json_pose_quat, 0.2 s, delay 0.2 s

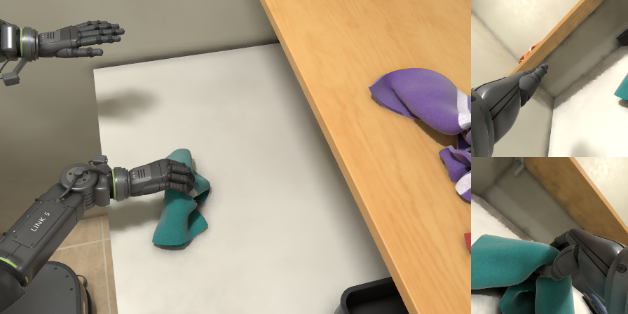R 574 10 83, 67 0 -74, 74 1 67, 21, tips 13 22 105, 18 56 105, 4 55 106, -10 51 102, -23 52 92. L 447 249 212, 61 -1 -79, -79 0 -61, 25, tips 47 -87 63, 22 -121 81, 3 -129 86, -15 -122 82, -33 -103 71. Base. Camera 529 -493 851, 17 57 -81, 97 -25 4
{"right": {"position": [0.574, 0.010, 0.083], "rotation": [0.254, 0.658, 0.662, 0.254], "gripper": 0.021, "thumb": [0.013, 0.022, 0.105], "index": [0.018, 0.056, 0.105], "middle": [0.004, 0.055, 0.106], "ring": [-0.010, 0.051, 0.102], "little": [-0.023, 0.052, 0.092]}, "left": {"position": [0.447, 0.249, 0.212], "rotation": [0.226, -0.669, 0.669, -0.231], "gripper": 0.025, "thumb": [0.047, -0.087, 0.063], "index": [0.022, -0.121, 0.081], "middle": [0.003, -0.129, 0.086], "ring": [-0.015, -0.122, 0.082], "little": [-0.033, -0.103, 0.071]}, "base": [0.000, 0.000, 0.000]}

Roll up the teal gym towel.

{"right": {"position": [0.576, 0.008, 0.081], "gripper": 0.018, "thumb": [0.012, 0.024, 0.104], "index": [0.018, 0.054, 0.105], "middle": [0.004, 0.055, 0.105], "ring": [-0.010, 0.050, 0.102], "little": [-0.023, 0.053, 0.092]}, "left": {"index": [0.022, -0.120, 0.081], "ring": [-0.015, -0.121, 0.082], "little": [-0.033, -0.102, 0.072]}}
